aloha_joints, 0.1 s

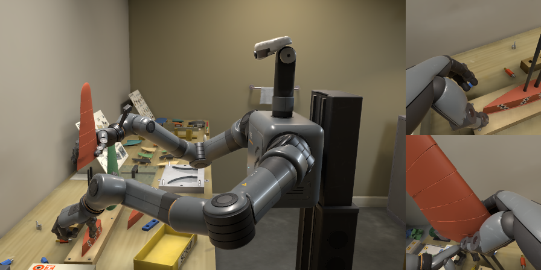R joints 40 40 -24 112 64 -48 73, 632 -7 299, -2 92 -39, 100 4 4, 25, tips 20 27 125, 26 69 124, 6 69 123, -17 94 121. L joints 51 64 -58 108 57 -45 66, 642 126 102, -2 -42 -91, -100 5 0, 53, tips 17 -12 124, 27 -81 125, 6 -81 124, -13 -40 67. Torso joints 596. Base. Camera 363 1148 610, -6 -98 -21, -100 6 2
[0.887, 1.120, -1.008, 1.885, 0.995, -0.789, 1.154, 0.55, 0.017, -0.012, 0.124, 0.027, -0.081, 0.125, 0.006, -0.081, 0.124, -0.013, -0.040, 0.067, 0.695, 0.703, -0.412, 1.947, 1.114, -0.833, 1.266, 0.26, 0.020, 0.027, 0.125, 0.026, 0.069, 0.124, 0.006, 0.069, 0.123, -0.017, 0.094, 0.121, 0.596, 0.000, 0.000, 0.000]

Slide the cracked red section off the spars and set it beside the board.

[0.887, 1.059, -1.023, 1.880, 0.921, -0.811, 1.210, 0.52, 0.017, -0.013, 0.124, 0.027, -0.081, 0.125, 0.006, -0.081, 0.124, -0.013, -0.040, 0.066, 0.704, 0.725, -0.386, 1.955, 1.148, -0.854, 1.264, 0.11, 0.023, 0.050, 0.118, 0.025, 0.059, 0.121, 0.006, 0.059, 0.120, -0.017, 0.094, 0.121, 0.595, 0.000, 0.000, 0.000]
